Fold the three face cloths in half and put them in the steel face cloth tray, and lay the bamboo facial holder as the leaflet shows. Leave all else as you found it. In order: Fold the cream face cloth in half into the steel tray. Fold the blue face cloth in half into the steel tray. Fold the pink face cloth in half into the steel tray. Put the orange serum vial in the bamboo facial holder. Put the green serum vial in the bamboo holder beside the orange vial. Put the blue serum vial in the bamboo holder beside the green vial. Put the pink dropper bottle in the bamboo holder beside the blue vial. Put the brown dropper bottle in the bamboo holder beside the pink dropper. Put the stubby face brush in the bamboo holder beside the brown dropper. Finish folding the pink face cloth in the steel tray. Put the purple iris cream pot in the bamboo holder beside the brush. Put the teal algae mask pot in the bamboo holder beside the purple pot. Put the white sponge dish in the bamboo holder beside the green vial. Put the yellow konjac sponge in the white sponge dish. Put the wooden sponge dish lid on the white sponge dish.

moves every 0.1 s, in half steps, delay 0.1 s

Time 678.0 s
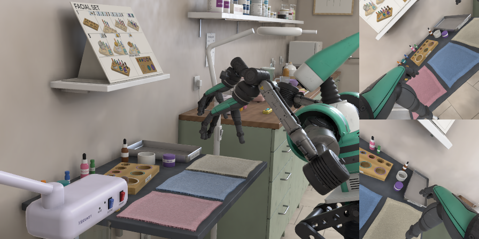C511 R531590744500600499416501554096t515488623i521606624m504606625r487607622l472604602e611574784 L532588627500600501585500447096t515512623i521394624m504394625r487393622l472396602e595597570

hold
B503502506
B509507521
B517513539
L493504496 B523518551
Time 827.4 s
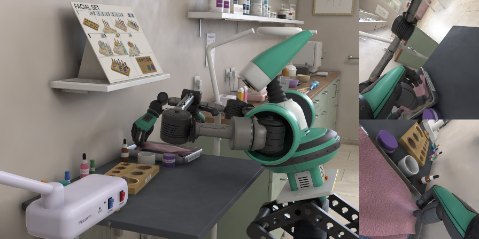C511 R457632786474594521451506413003t515535625i521552626m504553626r488547622l473549609e560595795 L513615747477595519454507411031t515476625i521430626m504431626r487430622l472428609e495581636

R504494502506502496500
R504494502507502495500
R504494502509500496500
R504494502510500494500
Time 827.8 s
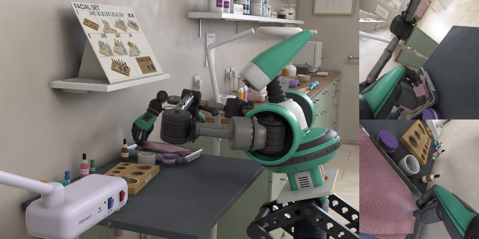C511 R457631787478594526451512414003t515535625i521552626m504553626r488547622l473549609e560593795 L513615747477595519454507411031t515476625i521430626m504431626r487430622l472428609e495581636

R505494503510502494500
R505494503510502494500
R506494505509502496500
R507496508509504496500
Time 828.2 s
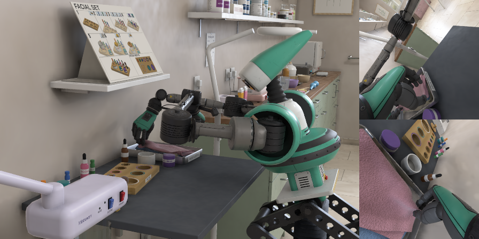C511 R458630788482593533451520415003t515535625i521552626m504553626r488547622l473549609e559591794 L513615747477595519454507411031t515476625i521430626m504431626r487430622l472428609e495581636

R509498509509504496500
R509498509507502495500
R507498508507502495500
R505500507507502495500
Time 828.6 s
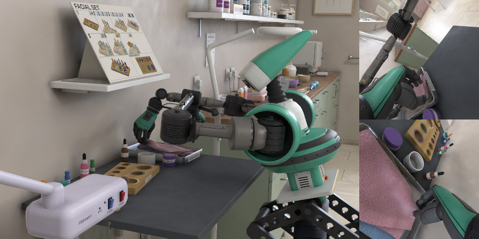C511 R460630790486591538450527418003t515535625i521552626m504553626r488547622l473549609e559590794 L513615747477595519454507411031t515476625i521430626m504431626r487430622l472428609e495581636

R506500505506502496500
hold
hold
hold
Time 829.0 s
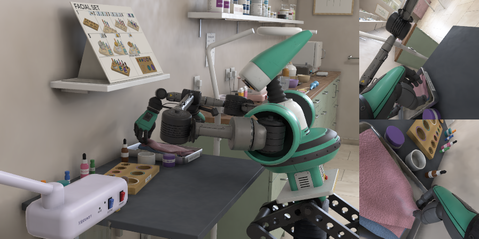C511 R461630791488590542449531419003t515535625i521552626m504553626r488547622l473549609e559589794 L513615747477595519454507411031t515476625i521430626m504431626r487430622l472428609e495581636

R502496501
R504492502501500498500
R503488504
R503486504500500496500
R505484503
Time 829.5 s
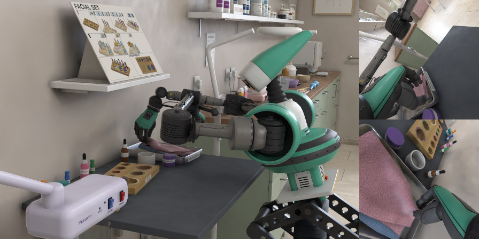C511 R462628792489590542450531419003t515535625i521552626m504553626r488547622l473549609e559588794 L513615747477595519454507411031t515476625i521430626m504431626r487430622l472428609e495581636

R505484503502502496500
R506484505
R505484507502502496500
R507484508502502496500
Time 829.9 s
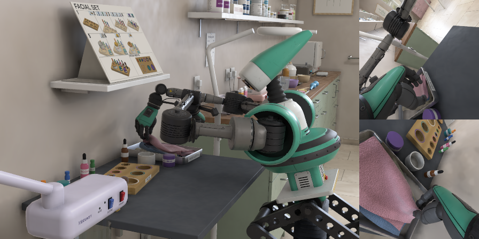C511 R463625793491590543450533420003t515535625i521552626m504553626r488547622l473549609e558586794 L513615747477595519454507411031t515476625i521430626m504431626r487430622l472428609e495581636

R510486507502502496500
R511488510500504496500
R511488510500504496500
R511490510502504496500
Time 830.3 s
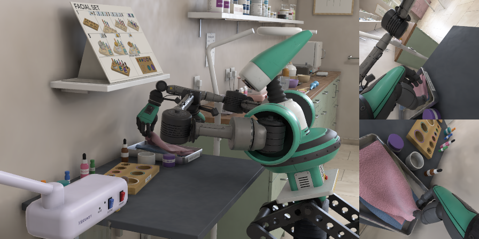C511 R465622795495590543449535421003t515535625i521552626m504553626r488547622l473549609e558585794 L513615747477595519454507411031t515476625i521430626m504431626r487430622l472428609e495581636

R511490510502504496500
R509490509501504498500
R507492508501504498500
R508494506501504498500
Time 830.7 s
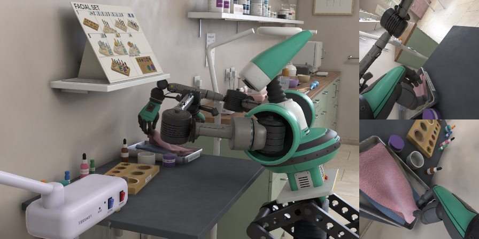C511 R467621797498590544447536423003t515535625i521552626m504553626r488547622l473549609e559584794 L513615747477595519454507411031t515476625i521430626m504431626r487430622l472428609e495581636

R506494505
R504496502501502498500
R502498501
hold
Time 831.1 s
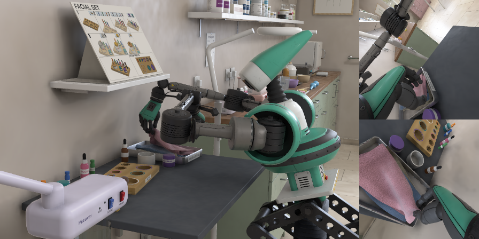C511 R468620798500590544446537424003t515535625i521552626m504553626r488547622l473549609e560583795 L513615747477595519454507411031t515476625i521430626m504431626r487430622l472428609e495581636

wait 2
R500502500
R500506500
R500510500
R502512501
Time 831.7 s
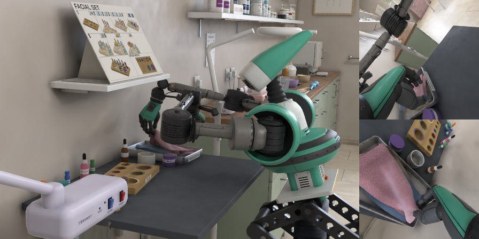C511 R468621798500590545446538424003t515535625i521552626m504553626r488547622l473549609e560583795 L513615747477595519454507411031t515476625i521430626m504431626r487430622l472428609e495581636

R502512501
R500514500
R500514500499498502500
R499514497
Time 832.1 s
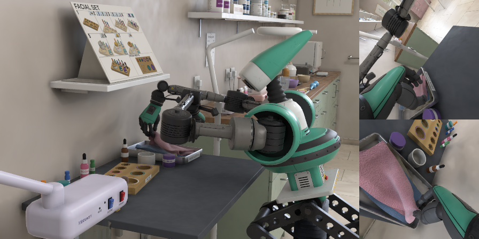C511 R468623798500590545446538424003t515535625i521552626m504553626r488547622l473549609e560585795 L513615747477595519454507411031t515476625i521430626m504431626r487430622l472428609e495581636

R497514496499498502500
R496514494499496502500
R496514494500496504500
R496512496
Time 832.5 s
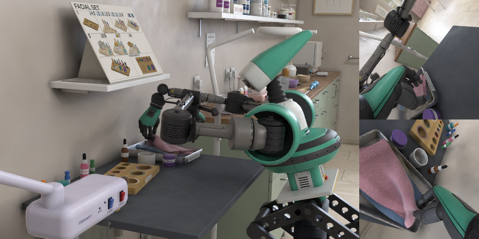C511 R467627797498590544448536423003t515535625i521552626m504553626r488547622l473549609e560586795 L513615747477595519454507411031t515476625i521430626m504431626r487430622l472428609e495581636

R496510496498498504500
R496510494499496502500
R498510495
R497508496499498502500
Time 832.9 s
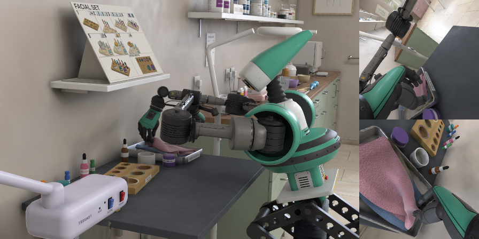C511 R466629796495590543448534422003t515535625i521552626m504553626r488547622l473549609e561588796 L513615747477595519454507411031t515476625i521430626m504431626r487430622l472428609e495581636

hold
hold
hold
R499500497
R498500495
